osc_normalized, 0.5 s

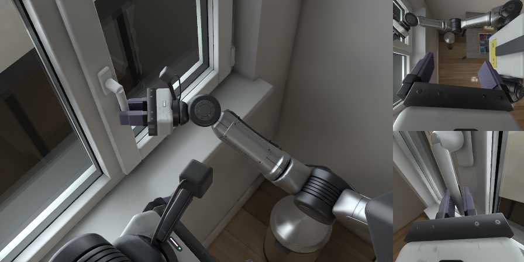R 786 -93 1334, 71 69 9, 70 -71 -6, 19. L 389 94 1652, -8 -69 -72, -99 14 -3, 94. Camera 270 218 2167, 37 -38 -85, -76 -65 -4

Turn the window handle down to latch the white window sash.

[-0.021, -0.061, -0.016, -0.062, -0.054, -0.015, 0.29, 0.000, 0.006, 0.000, 0.000, 0.000, 0.000, -1.00]
